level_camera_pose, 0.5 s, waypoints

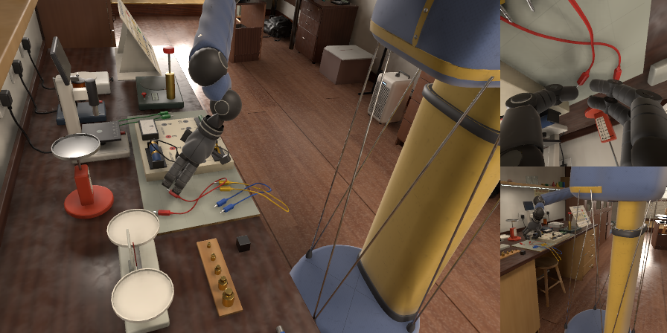R -147 623 748, -47 88 -12, -18 -22 -96, 15, tips 0 -20 158, 15 18 160, -15 18 160. Base. Camera 1431, 5 59 81, 100 -9 0
R463656437453588488482478404015t500500500i500500500m500500500 B500500500

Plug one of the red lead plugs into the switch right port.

R464659437455586524431484429015i500501500
